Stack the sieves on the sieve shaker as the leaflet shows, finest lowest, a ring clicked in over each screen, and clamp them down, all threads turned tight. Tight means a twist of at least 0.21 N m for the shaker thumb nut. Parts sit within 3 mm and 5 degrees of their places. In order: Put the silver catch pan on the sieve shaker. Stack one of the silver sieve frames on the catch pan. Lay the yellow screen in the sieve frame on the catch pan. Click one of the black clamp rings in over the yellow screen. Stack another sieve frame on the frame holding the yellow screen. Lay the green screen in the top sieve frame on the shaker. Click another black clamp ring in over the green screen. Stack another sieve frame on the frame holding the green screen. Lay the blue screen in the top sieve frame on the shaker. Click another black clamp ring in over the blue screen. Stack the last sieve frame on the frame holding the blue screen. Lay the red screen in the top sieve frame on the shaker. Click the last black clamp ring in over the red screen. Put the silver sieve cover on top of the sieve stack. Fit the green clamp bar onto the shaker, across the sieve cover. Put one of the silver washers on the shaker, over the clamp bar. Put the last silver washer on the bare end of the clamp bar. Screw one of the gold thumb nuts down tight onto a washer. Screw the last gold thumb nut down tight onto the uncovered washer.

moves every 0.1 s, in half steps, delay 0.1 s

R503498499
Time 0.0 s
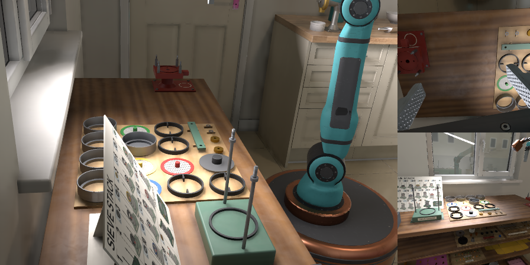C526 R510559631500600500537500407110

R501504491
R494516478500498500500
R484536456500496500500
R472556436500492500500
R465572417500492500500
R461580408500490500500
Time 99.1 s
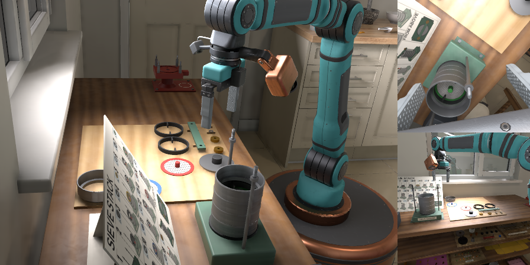C526 R517598467500600500552500586110

R429588591
R429592584500500500460
R429594579500500500460
R427594566500500500469
R427596555
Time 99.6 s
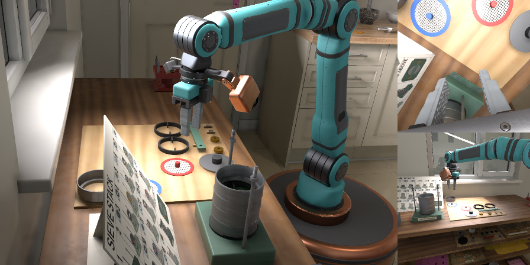C526 R502617485500600500552500586032

R424596535
R426594517
R429590499
R432586486
R434580474
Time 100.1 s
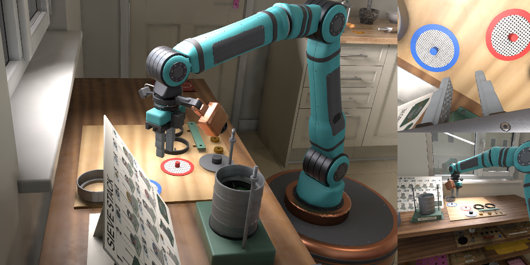C526 R486637490500600500552500586032

R441572466
R453558466
R466542471
R480522482
hold
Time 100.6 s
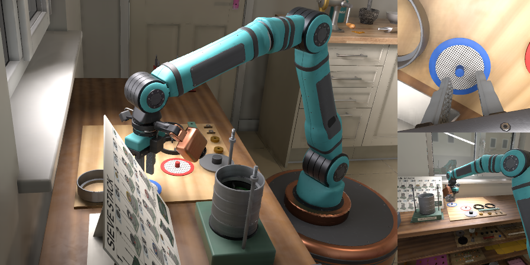C526 R476651483500600500552500586032

hold
hold
R501510503
R500524504
R500536504
R500534504
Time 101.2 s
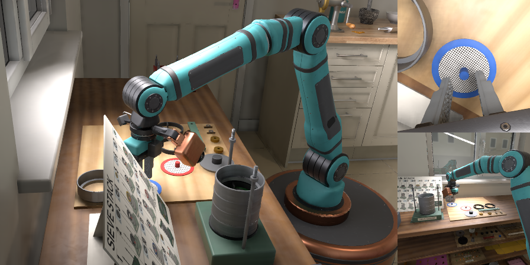C526 R475653483500600500552500586032

R501522503
hold
hold
R502498501
R502498501500500500475
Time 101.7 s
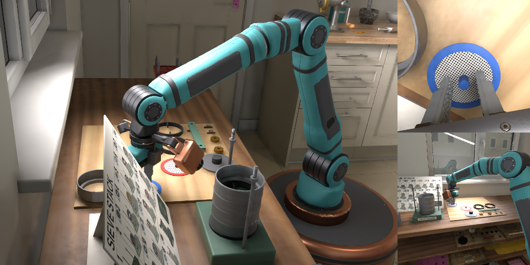C526 R475658483500600500552500586032

hold
hold
hold
R501490503
R501478503
R501458503
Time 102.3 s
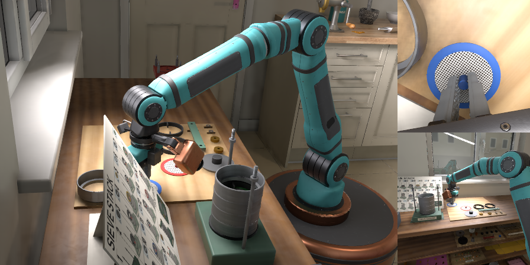C526 R475658483500600500552500586013

R501440503
R501436503
R501444503
R502460501
hold
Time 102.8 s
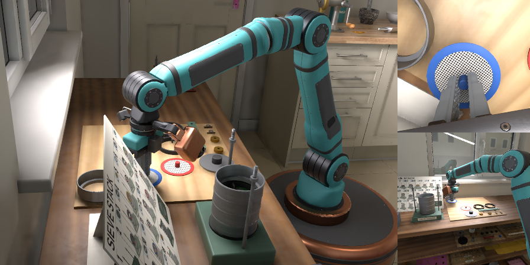C526 R475648483500600500552500586013

hold
hold
hold
R507480504
R514458504
R527424502
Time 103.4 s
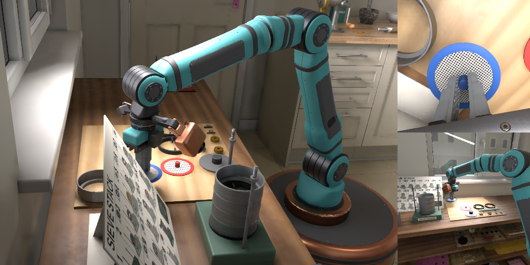C526 R475645483500600500552500586013

R540400495
R550384485
R558378471
R560380456
R563386442500500500500
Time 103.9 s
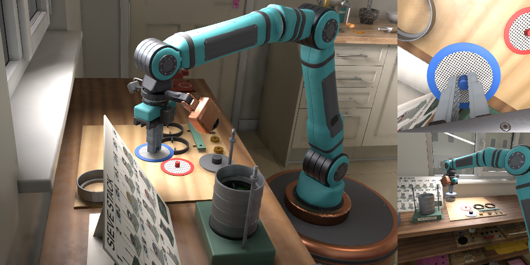C526 R483626481500600500552500586013

R564394429
R567402419
R570410414
R574418411
R585430413
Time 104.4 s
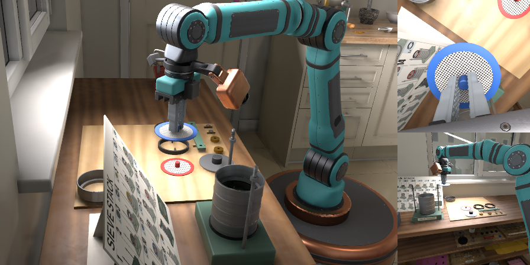C526 R496604466500600500552500586013

R596444417
R611464423
R619486430
R614520439
R601556449
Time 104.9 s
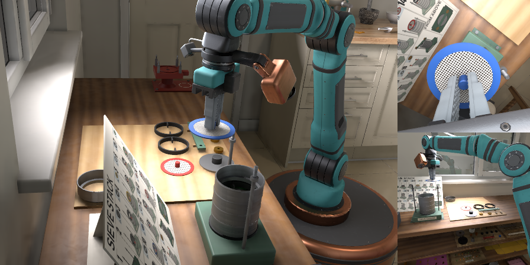C526 R516594448499600501552500586013

R570588466
R542602483
R519590495
R507568500
R503536502
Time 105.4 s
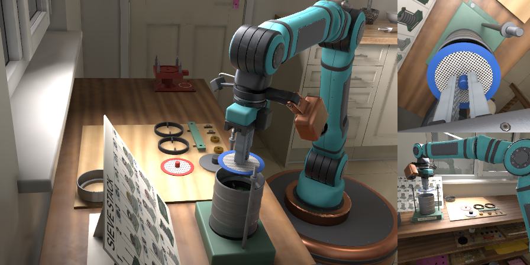C526 R530611440500600500552500586013

R501514503
hold
hold
R501506503
R501518503
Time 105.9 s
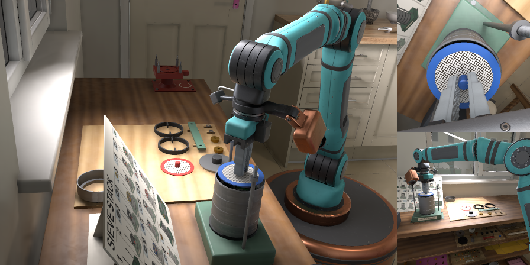C526 R531616440500600500552500586013

R501532503
R501540503
R501536503
R501528503
R501514503
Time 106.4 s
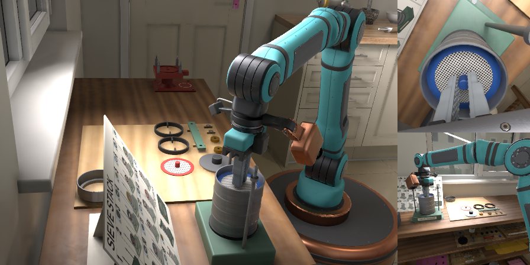C526 R531623440500600500552500586013

R501506503500500500515
hold
hold
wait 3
R502478501
R502456501
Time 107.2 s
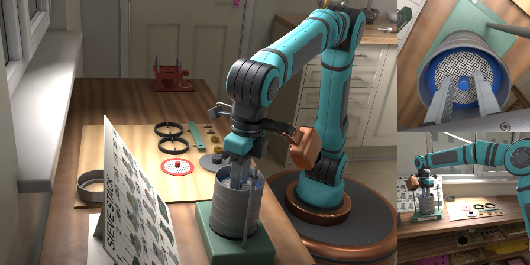C526 R531624440500600500552500586028

R502418501
R501392505500502500500
R495372520500506500500
R487372539500514500500
R475392571499526502500
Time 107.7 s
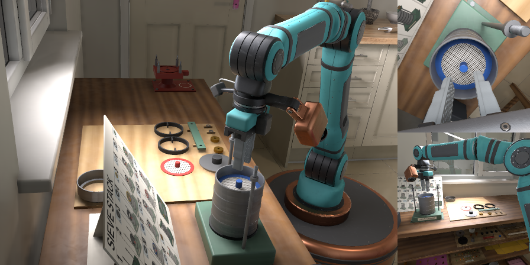C526 R531609441500600500553500585028

R466420598500536500500
R457454623500544500500
R454478633500548500530
R453496634500550500500
R454504633502550501500
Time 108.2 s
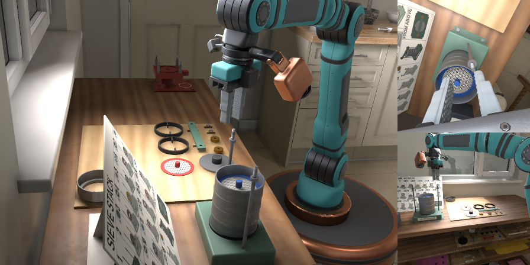C526 R523593460500600500572500569040

R456512629502550501500
R456522625502550501500
R458534621499550502500
R458544617499550502500
R461556612502550501500
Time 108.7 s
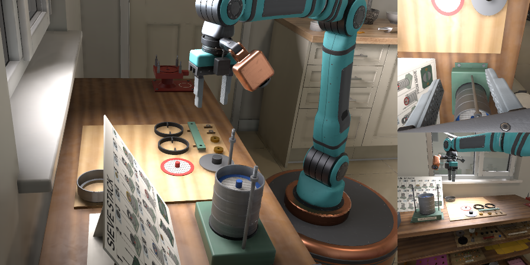C526 R514597486500600500592500539058

R463566608502550501500
R464578602502548501500
R466586598500548500500
R467592597500548500500
R468598595500550500500
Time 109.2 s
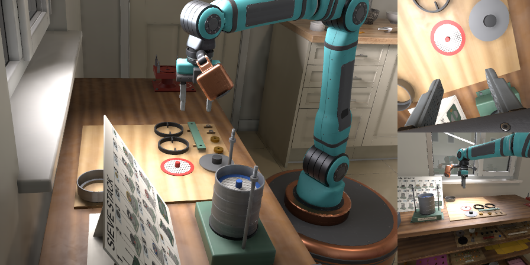C526 R506612508500600500600500504058

R467600594502550501500
R468600592501550503500
R468600592501550503500
R469600590501548503500
R470596589502546501500
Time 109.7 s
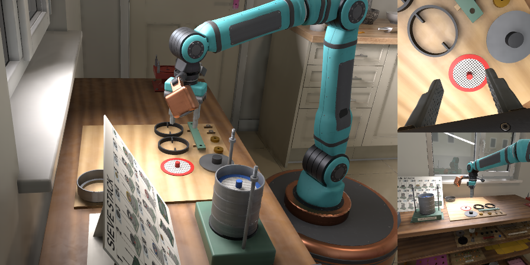C526 R499633528500600500595500468058

R472590581502544501500
R478570566500536500500
R485550547500526500500
R491524527
R497510512
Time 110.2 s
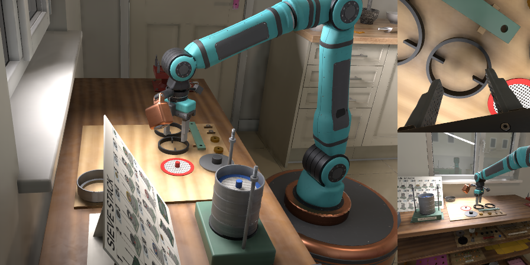C526 R493651543501600500581499441058

hold
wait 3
R503498499
hold
R504498498
hold
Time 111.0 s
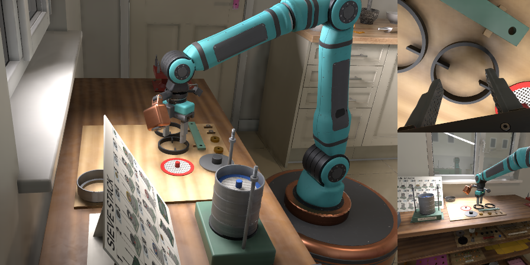C526 R493652545501600500580500440058

hold
hold
R500510500
R499524497
R499534497
R501534498
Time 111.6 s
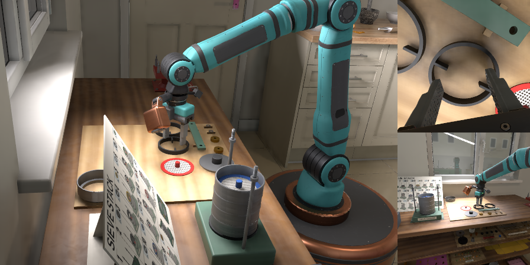C526 R492655544501600500580500440058

R503522499
R502510501499500502515
hold
R502498501
hold
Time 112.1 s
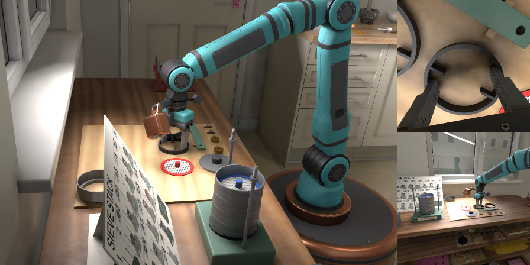C526 R492658544500600500580500440069

R502496501
R502488501
R502476501
R502458501
R502448501
R502450501
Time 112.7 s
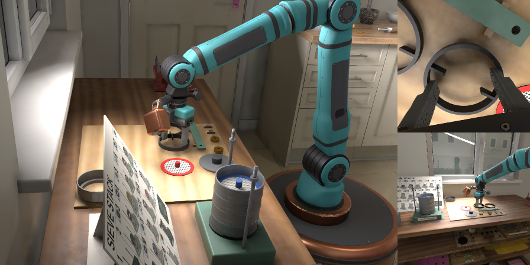C526 R492655544500600500580500440069

R502460501
R501476498
hold
hold
R502498501
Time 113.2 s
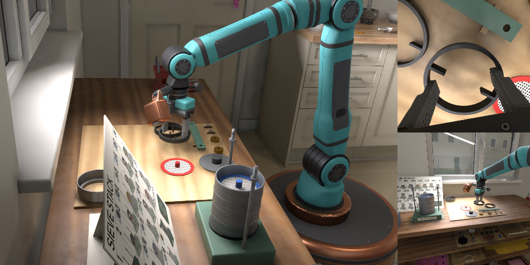C526 R492649544500600500580500440069

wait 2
R507486488500500500513
R512472470
R523452444
R531436423
R535422407
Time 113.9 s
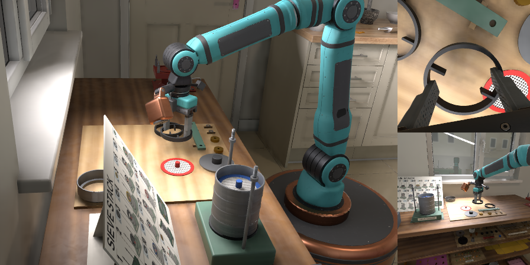C526 R495644539500600500580500440070

R538416397
R540412394
R540412394
R542412395
R542412395
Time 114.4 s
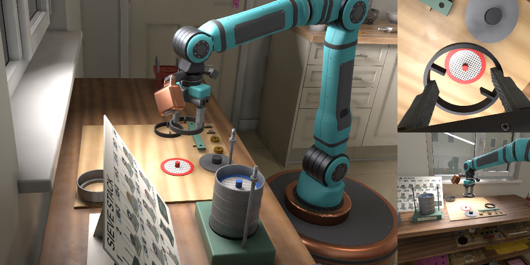C526 R502627517500600500580500440071

R542412395
R540412394
R540412394
R540412394
R541414392
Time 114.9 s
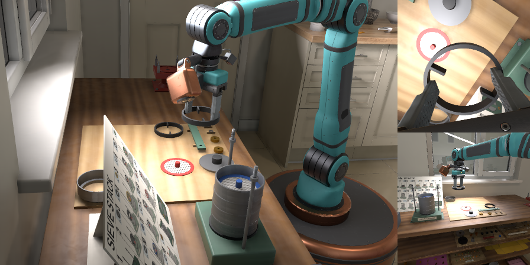C526 R510609495500600500580500440071

R542420390
R545430385
R547442382
R549458376
R551474372
